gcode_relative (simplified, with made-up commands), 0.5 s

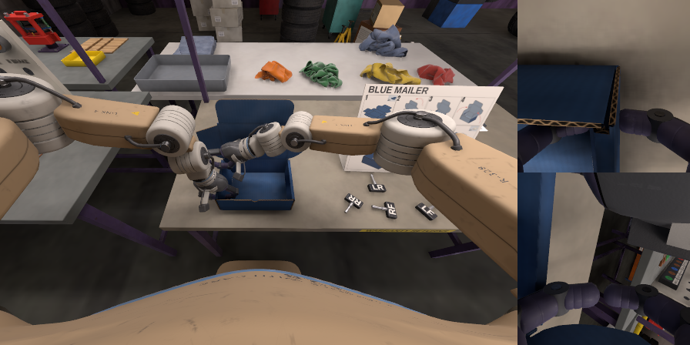R 436 161 111, 9 84 -54, -18 55 82, 2, tips 0 -11 128, 0 8 129. L 355 119 27, 8 -13 -99, 0 99 -13, 18, tips 0 18 130, 0 -17 130. Base. Head 0 55. Camera 95 0 550, 57 0 -82, 0 -100 0

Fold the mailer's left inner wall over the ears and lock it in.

T1 G91 G1 X-1.5 Y1.2 Z1.3 A0.0 B0.0 C0.0 S1.9
T1 M100 (thumb) 0.0 -1.1 2.7
T1 M100 (index) 0.0 5.1 4.6
T2 G91 G1 X-0.4 Y-0.5 Z2.9 A-3.7 B-0.2 C-0.1 S1.4
T2 M100 (index) 0.0 0.5 -1.2
